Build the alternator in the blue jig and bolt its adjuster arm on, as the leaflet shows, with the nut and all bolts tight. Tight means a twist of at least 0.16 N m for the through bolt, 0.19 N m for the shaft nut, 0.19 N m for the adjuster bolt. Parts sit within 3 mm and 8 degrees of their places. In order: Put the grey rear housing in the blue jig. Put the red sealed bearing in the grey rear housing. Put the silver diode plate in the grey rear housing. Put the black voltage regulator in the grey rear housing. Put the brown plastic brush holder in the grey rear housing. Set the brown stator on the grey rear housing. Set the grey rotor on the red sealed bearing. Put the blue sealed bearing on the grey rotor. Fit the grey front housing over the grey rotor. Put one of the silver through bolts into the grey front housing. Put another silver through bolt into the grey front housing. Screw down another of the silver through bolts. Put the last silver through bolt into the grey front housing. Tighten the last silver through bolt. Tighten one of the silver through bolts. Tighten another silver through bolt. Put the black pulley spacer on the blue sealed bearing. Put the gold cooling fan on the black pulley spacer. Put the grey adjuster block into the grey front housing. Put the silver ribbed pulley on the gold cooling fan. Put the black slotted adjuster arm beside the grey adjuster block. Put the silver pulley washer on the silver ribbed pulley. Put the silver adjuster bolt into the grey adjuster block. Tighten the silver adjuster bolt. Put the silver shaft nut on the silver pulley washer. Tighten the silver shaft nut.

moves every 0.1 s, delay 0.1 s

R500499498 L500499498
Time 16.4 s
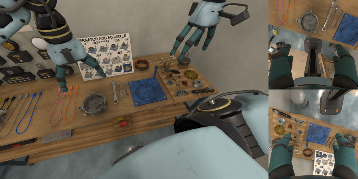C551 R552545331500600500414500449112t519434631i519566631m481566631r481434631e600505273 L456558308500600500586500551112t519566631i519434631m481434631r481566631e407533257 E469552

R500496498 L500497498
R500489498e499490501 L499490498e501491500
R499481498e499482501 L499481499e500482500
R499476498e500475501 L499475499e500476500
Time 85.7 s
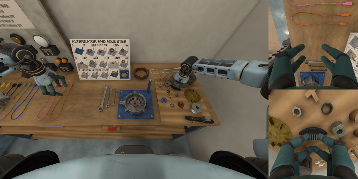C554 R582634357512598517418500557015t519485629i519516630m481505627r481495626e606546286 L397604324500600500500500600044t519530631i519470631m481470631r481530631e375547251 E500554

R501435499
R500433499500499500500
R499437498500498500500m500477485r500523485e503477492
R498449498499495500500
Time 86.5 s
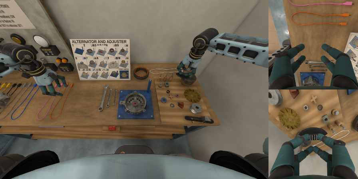C553 R580601357510598518413500549015t518485629i519516630m481505627r481495627e610535279 L397605325500600500500500600044t519530631i519470631m481470631r481530631e375547251 E500554

R489498493500475500500
R489499493500475500500t501522490i500465479m500478485
R490500493500475501500
R490500493500475501500
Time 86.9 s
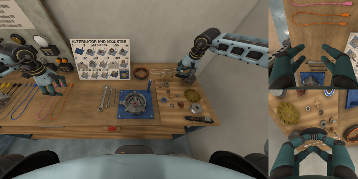C553 R577600355505598520403500523015t518485629i519516630m481505627r481495627e612535277 L397605325500600500500500600044t519530631i519470631m481470631r481530631e375547251 E500554

R490500493500475501500
R490499493500475500500
R489499493500475500500e501499498
R489499493500475500500
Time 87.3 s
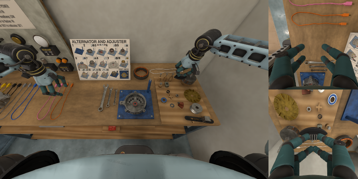C553 R573601353498598521400500494015t519485630i519516630m481505627r481495627e613536276 L397605325500600500500500600044t519530631i519470631m481470631r481530631e375547251 E500554

R489499493500475500500m500478486r500522486
R489499493500474500500
R490500493500474501500
R490500493500475501500
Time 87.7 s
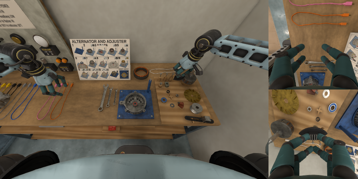C553 R569600351493598519406500466015t519485630i519516630m481505627r481495627e613536276 L397604325500600500500500600044t519530631i519470631m481470631r481530631e375547251 E500554

R490500493500475500500
R489499493500475500500
R489499493500475500500
R489499493500475500500
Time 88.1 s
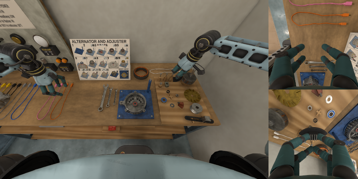C553 R565600349487598516420500440015t519485630i519516630m481505627r481495627e614537276 L397604325500600500500500600044t519530631i519470631m481470631r481530631e375547251 E500554

R490499493500475501500
R490500493500474501500
R490500493500474501500t499521490m500479486
R489500493500475500500e495499506
